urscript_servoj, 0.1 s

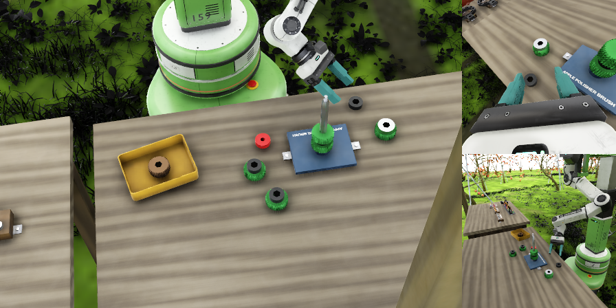R joints -92 74 133 123 6 -79 69, 657 285 81, 56 60 -57, 73 -68 0, 62. Torso joints 538. Base. Camera 1765 -122 1522, -56 5 -83, 18 98 -6
servoj([-1.6011, 1.2888, 2.3132, 2.1436, 0.1102, -1.3823, 1.2017])
rq_move(88)
set_torso([0.538])
set_base([0.000, 0.000, 0.0000])

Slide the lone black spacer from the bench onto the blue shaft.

servoj([-1.6477, 1.3405, 2.3686, 2.1210, 0.1524, -1.2648, 1.1746])
set_base([0.000, 0.000, 0.0006])
